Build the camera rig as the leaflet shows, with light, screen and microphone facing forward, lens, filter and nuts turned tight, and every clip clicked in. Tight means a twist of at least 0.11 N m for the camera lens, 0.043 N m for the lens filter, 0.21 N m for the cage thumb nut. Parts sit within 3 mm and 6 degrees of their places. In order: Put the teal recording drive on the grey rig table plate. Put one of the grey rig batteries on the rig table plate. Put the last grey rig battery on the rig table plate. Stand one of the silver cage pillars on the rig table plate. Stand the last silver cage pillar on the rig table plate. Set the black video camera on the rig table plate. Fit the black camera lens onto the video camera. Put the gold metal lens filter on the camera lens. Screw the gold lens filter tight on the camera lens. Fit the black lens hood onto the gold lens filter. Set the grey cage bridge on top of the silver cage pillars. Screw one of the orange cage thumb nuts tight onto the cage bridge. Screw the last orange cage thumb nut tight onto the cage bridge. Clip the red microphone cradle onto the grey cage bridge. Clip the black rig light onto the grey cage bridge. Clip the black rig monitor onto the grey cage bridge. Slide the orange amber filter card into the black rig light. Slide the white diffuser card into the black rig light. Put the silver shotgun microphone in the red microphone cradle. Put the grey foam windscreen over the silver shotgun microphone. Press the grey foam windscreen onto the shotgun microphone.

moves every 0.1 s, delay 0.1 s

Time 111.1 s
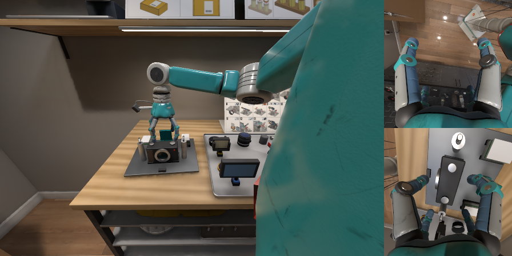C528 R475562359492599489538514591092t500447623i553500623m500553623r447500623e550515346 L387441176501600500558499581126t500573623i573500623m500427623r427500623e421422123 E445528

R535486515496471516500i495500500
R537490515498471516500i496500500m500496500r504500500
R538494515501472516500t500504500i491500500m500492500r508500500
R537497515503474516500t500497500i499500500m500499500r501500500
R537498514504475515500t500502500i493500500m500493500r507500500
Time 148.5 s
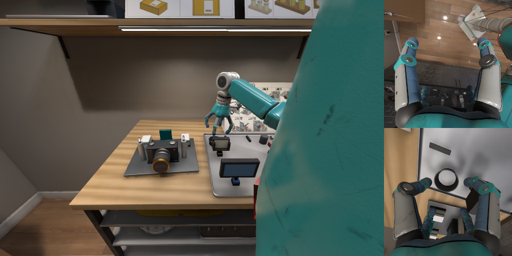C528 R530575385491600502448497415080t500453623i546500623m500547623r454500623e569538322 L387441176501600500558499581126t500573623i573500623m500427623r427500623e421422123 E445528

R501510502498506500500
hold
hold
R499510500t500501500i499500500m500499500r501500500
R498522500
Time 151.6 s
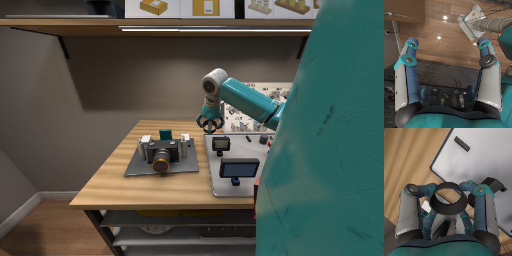C528 R517564376502590544496544410055t500466622i535500622m500535622r465500622e576538319 L387441176501600500558499581126t500573623i573500623m500427623r427500623e421422123 E445528

R470480471526472490500e509497499
R469484468527473491500e507497500
R468487467526474491500e504497501
R468491466526476492500e498500500
R468495464526478493500e494504498
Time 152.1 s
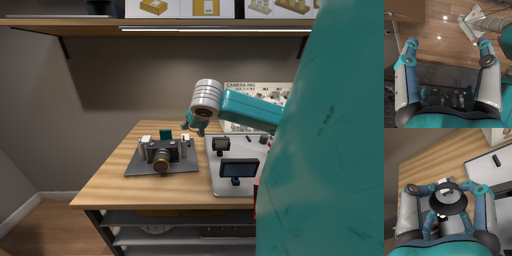C528 R499556360485559579543576451055t500466622i535500622m500535622r465500622e578537319 L387441176501600500558499581126t500573623i573500623m500427623r427500623e421422123 E445528

R468501461525481494500
R468506459524484495500
R469513456524488495500
R470520455524493495500
R473529456521499494500
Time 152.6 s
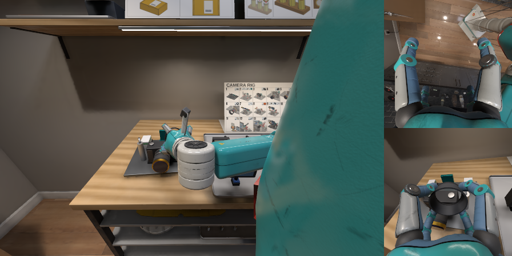C528 R481561338468522592560580501055t500466622i535500622m500535622r465500622e567545312 L387441176501600500558499581126t500573623i573500623m500427623r427500623e421422123 E445528

R477535459516505494500
R482538467511511494500e457520453
R488538477507515494500e460515450
R493531494503512495500
R497522508501508497500
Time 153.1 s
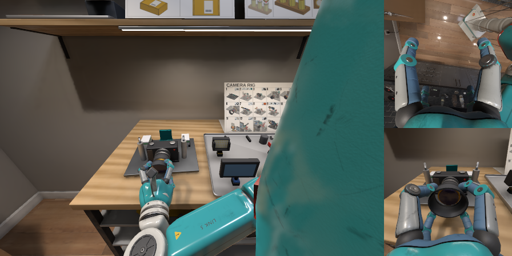C528 R472579323487506599569572505053t500467622i534500622m500534622r466500622e546554291 L387441176501600500558499581126t500573623i573500623m500427623r427500623e421422124 E445528

R500512510
hold
R501499500
hold
hold
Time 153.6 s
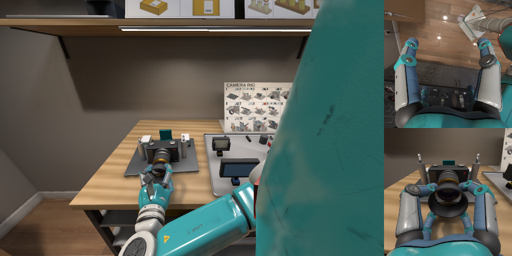C528 R472583326490506599570571502054t500467622i534500622m500534622r466500622e543553291 L387441176501600500558499581126t500573623i573500623m500427623r427500623e421422124 E445528

R500500502502500500500i473499490m500474491r527499490
R500500504504499500500
R500500504
R500500505502500501500
R500499505
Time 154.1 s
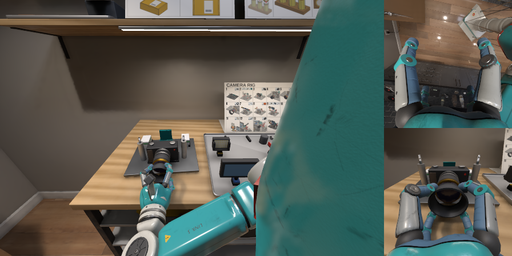C528 R472583328490502599570571506054t500467622i534500622m500534622r466500622e542553292 L387441176501600500558499581126t500573623i573500623m500427623r427500623e421422124 E445528

R500499505
R500498505
R500498504
R500499502
hold
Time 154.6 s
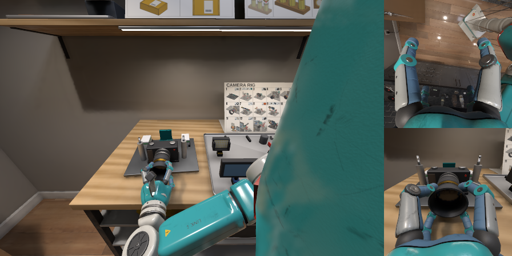C528 R472583330490502599570572506054t500467622i534500622m500534622r466500622e542553293 L387441176501600500558499581126t500573623i573500623m500427623r427500623e421422123 E445528

Ri473499489r527499489
Ri473499489r527499489
Ri473499490m501473490r527499490
R500499502i473499490m501473490r527499490
R500499505i473499489m501473490r527499490
R500499506i473499489r527499490
R500499508i473499490r527499490
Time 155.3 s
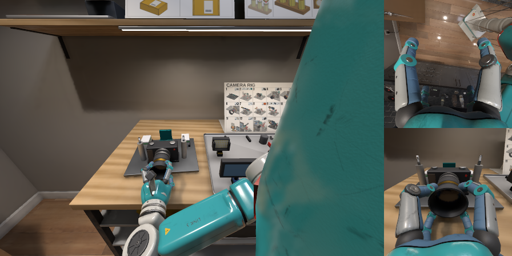C528 R472583331490502599570572506054t500467622i534500622m500534622r466500622e542553293 L387441176501600500558499581126t500573623i573500623m500427623r427500623e421422124 E445528

R500500510i473499490r527499490
R500500512i473499490m501474491r527499490
R500500514i473499490m501474491r527499490
R500501515m500473490
R500501518
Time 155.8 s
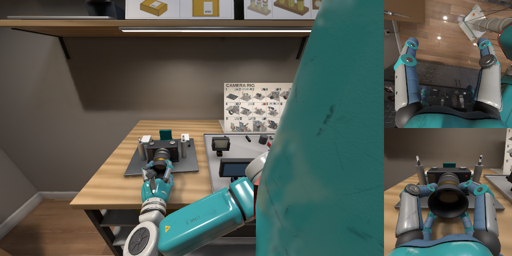C528 R471583332489502599569572506053t500467622i534500622m500534622r467500622e542553294 L387441176501600501558499581126t500573623i573500623m500427623r427500623e421422124 E445528

R500500502
hold
hold
hold
hold
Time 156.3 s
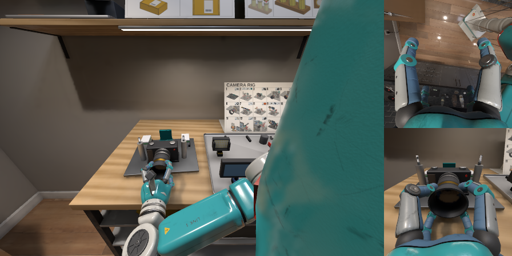C528 R472583331490501599570572506053t500467622i534500622m500534622r467500622e542553293 L387441176501600500558499581126t500573623i573500623m500427623r427500623e421422124 E445528

hold
R501499502
R501499501
R501499501
hold
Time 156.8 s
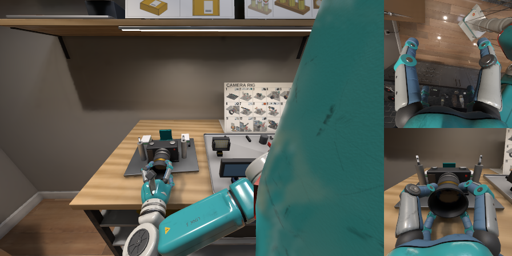C528 R472583331490501599569572506053t500467622i534500622m500534622r466500622e542553293 L387441176501600500558499581126t500573623i573500623m500427623r427500623e421422124 E445528

hold
Rt500509497i485500496m500485496r515500496
Rt500501500i499500500m500499500r501500500
Rt500499500i501500500m500501500r499500500
Rt500498500i502500500m500502500r498500500
Rt500497500i503500500m500503500r497500500
Rt500492500i508500500m500508500r492500500
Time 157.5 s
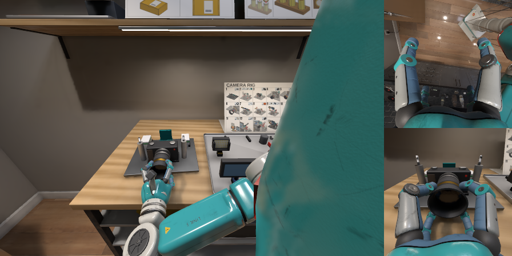C528 R472583331490502599570572506059t500463622i537500622m500536622r463500622e542553293 L387441176501600500558499581126t500573623i573500623m500427623r427500623e421422123 E445528

Rt500490500i510500500m500510500r490500500
Rt500492501i508500501m500508501
hold
hold
R501498494m500501500r499500501
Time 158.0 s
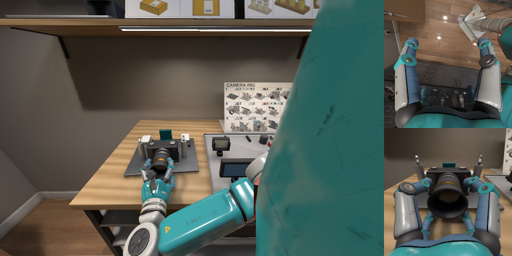C528 R472583331490502599570572506079t500454623i546500623m500546623r454500622e542553293 L387441176501600500558499581126t500573623i573500623m500427623r427500623e421422123 E445528

R502496484
R503494478498498502500
R503493477494496506500
R505492481487494512500
R508490489480491517500
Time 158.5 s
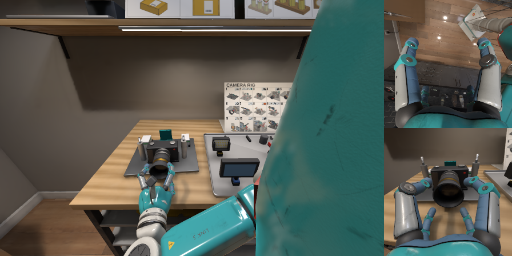C528 R473581321484511598562578502080t500453623i546500623m500547623r453500623e548554290 L387441176501600500558499581126t500573623i573500623m500427623r427500623e421422124 E445528

R511487497474490520500
R513484502470491520500
R516482506468493518500
R519482509469495515500
R521483511470497511500t500508500i492500500m500492500r508500500
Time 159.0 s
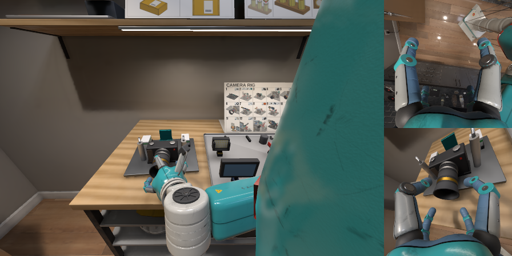C528 R480574322461550577535586462080t500453623i546500623m500547623r453500623e572549297 L387441176501600500558499581126t500573623i573500623m500427623r427500623e421422124 E445528

R522484511471498508500t500512500i488500500m500488500r512500500
R523484511473500505500t500512500i488500500m500488500r512500500
R525485512474501502500t500512500i488500500m500488500r512500500
R528486512475503500500t500504499i494500499m500494499r506500499
R530487512476505498500t500511496i484500495m500484495r516500495
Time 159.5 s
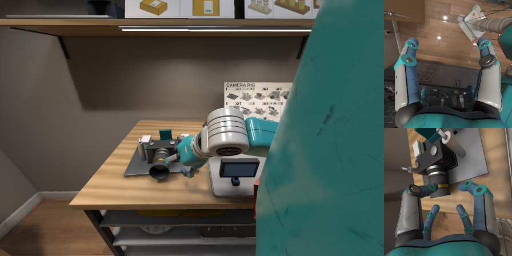C528 R493567328455577545527560425049t500469623i532500623m500532623r468500623e589538308 L387441176501600500558499581126t500573623i573500623m500427623r427500623e421422124 E445528

R534487512477507495500t500502499i497500499m500498499r503500499
R539487513477510493500t500509498i489500497m500489497r511500497
R544488513477514492500t500497502i504500502m500504502r496500502
R549489514478517490500t500503500i494500499m500494499r507500499
R554490513480520489500t500496502i506500502m500505502r495500502e522480497
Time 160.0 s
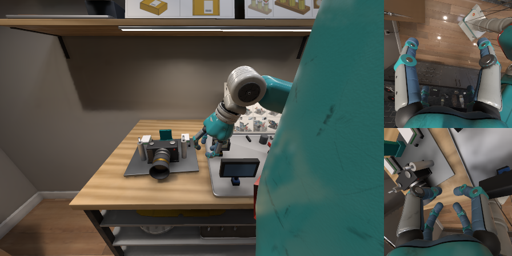C528 R516561335472595516512520403037t500474622i524500622m500525622r476500622e601524314 L387441176501600500558499581126t500573623i573500623m500427623r427500623e421422124 E445528

R556491511483524488500t500497501e521484490
R558493509485527488500e521485486
R558495508487528488500m500503501r497500501e526475489
R558498507490530489500e527473485
R558499507493531490500e523482477
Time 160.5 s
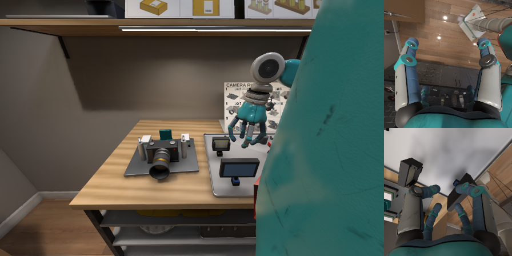C528 R548559339495600497464495407043t500471623i529500623m500528623r472500623e614513307 L387441176501600500558499581126t500573623i573500623m500427623r427500623e421422124 E445528

R558501505494532492500
R559502503496533493500
R558503502498534494500
R558505501500534495500
R558507500502534496500e508501460
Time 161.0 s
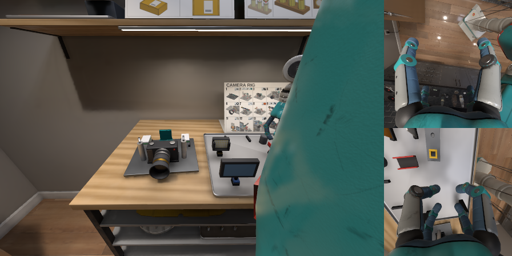C528 R580561341502600490415497447044t500471623i529500623m500529623r472500623e623508289 L387441176501600500558499581126t500573623i573500623m500427623r427500623e421422124 E445528

R558508499503534497500e501509459
R559510498505533498500e498510460
R560513496506532499500e497507463
R558516496506527500500e497505470
R556520496505519500500e493510477
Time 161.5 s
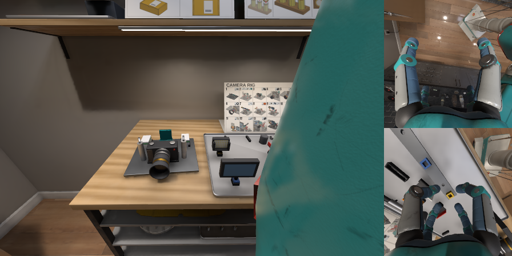C528 R612567339500600498400500504044t500471623i529500623m500529623r472500623e623512269 L387441176501600500558499581126t500573623i573500623m500427623r427500623e421422124 E445528

R546524496504511500500e492512486
R528526497502505499500
R513520498
hold
R500501500
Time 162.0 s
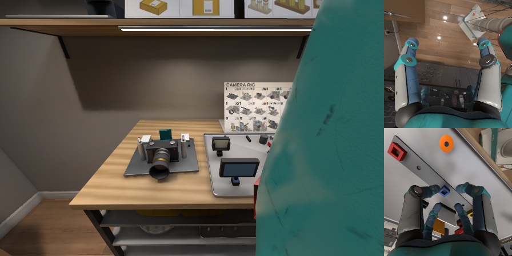C528 R626578337500600501401500514044t500471623i529500623m500529623r472500623e620516265 L387441176501600500558499581126t500573623i573500623m500427623r427500623e421422124 E445528

R500499500
hold
R499501505
R498505514
R498511515t500503499i496500499m500496499r505500499
R499515508t500512496i484500494m500483494r518500493
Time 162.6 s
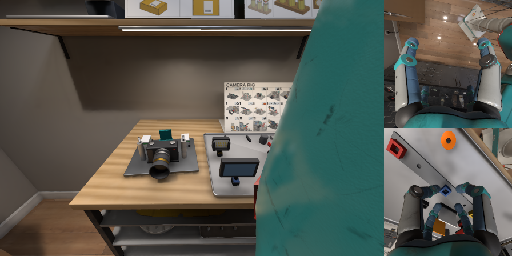C528 R626580341500600501401500514044t500471623i529500623m500529623r472500623e620517270 L387441176501600500558499581126t500573623i573500623m500427623r427500623e421422124 E445528

R500519502t500504499i494500499m500494498r507500498
R500522499t500512496i483500494m500483493r517500493
R500519500t500495502i507500503m500507503r492500503
R500511500
R500506500m500512505r484500507
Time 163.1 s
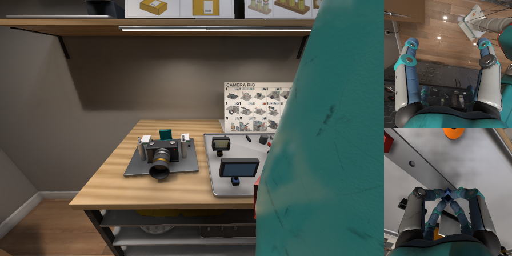C528 R626589342501600501401501514024t500479621i518500620m500517620r488500617e617521272 L387441176501600500558499581126t500573623i573500623m500427623r427500623e421422124 E445528

R500506500499500501500t500507501i504500502m500504502r497500507
Rt500511501i502500501m500501501r499500507
Rt500511500
Rt500507496i484500494m500483494r501500501
Rt500519487i465500481m500465481r517500490
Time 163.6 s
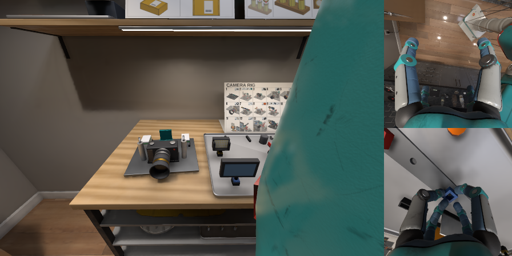C528 R626589343501600502401500514027t500484624i525500623m500524623r493500617e618521272 L387441176501600500558499581126t500573623i573500623m500427623r427500623e421422124 E445528

Rt500529476i456500465m500457464r529500474
Rt500529476m500462466
Ri464500470r514500487
Ri475500481m500462465r498500506
Rm499461465r495500511
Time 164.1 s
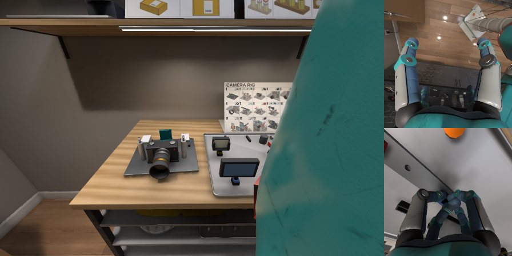C528 R626591342500600501401500514016t500486621i508500616m500515620r518500597e617521272 L387441176501600500558499581126t500573623i573500623m500427623r427500623e421422124 E445528

Rm499461465r496500509
R499495500m499461464r498500504
R499484500m498461464r500500501
R497469500500498502500t499527479i477499483m498463467r498500503
R492454501499494505500t499527478i476499482m498462465e510484498
